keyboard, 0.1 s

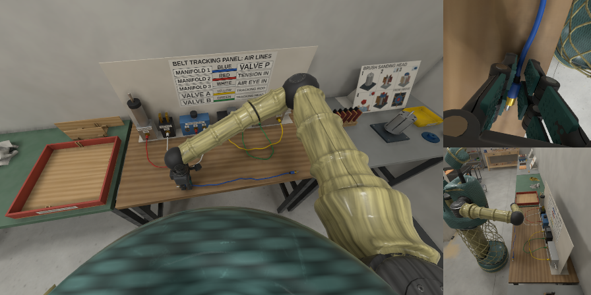R -168 747 338, -1 100 0, 9 0 -100, 13. Base. Head -3 53. Camera 781, 0 80 60, 100 0 0

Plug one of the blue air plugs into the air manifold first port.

> a2 r15 w13 e5 x13
